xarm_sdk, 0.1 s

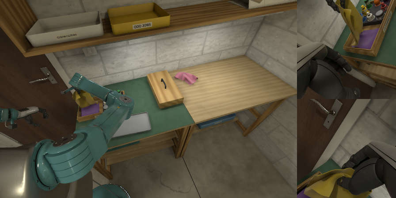R 608 -128 1012, 15 19 -97, 96 21 19, 0, tips 16 41 123, 21 55 125, 4 53 123. L 471 91 978, 0 -1 -100, -82 58 -1, 38, tips 15 -20 124, 21 -74 125, 4 -73 125. Base. Camera -129 -413 1609, 65 -16 -75, -29 -95 -6
right.set_servo_cartesian([607.6, -127.9, 1011.5, 169.1, -8.7, 103.8])
right.set_gripper_position(0)
right.move_thumb(16.0, 40.7, 122.9)
right.move_index(21.3, 55.0, 124.7)
right.move_middle(4.5, 52.9, 123.4)
left.set_servo_cartesian([470.6, 91.4, 977.6, -179.6, -0.3, -125.2])
left.set_gripper_position(336)
left.move_thumb(14.8, -20.4, 124.1)
left.move_index(21.1, -73.5, 125.3)
left.move_middle(4.2, -73.3, 125.2)
base.move(0.0, 0.0, 0.0)

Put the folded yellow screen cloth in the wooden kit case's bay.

right.set_servo_cartesian([595.1, -127.6, 998.4, 171.2, -8.8, 102.5])
right.move_thumb(17.6, 58.9, 114.7)
right.move_index(20.0, 41.1, 118.7)
right.move_middle(4.7, 49.1, 121.4)
left.set_servo_cartesian([470.6, 91.3, 977.7, -179.6, -0.2, -125.2])
left.set_gripper_position(338)
left.move_thumb(14.9, -20.2, 124.1)
base.move(0.0, -0.2, 0.0)
